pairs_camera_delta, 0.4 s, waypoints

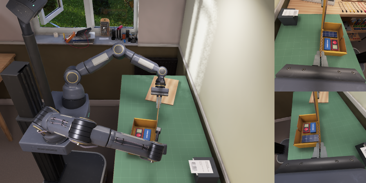R 93 287 1118, 8 15 99, 99 10 -9, 2. L 135 97 1360, -11 99 -8, -99 -10 10, 2. Base. Camera 1078, 2 -78 -62

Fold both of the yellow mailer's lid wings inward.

R: position x=-20 y=-7 z=+7 rotation rx=-0.4 ry=+19.7 rz=+15.5 grip=-2 | L: position x=-22 y=+2 z=-4 rotation rx=+0.5 ry=-19.5 rz=-15.2 grip=-2 | base forward=+0 left=+0 turn_left=+0.0
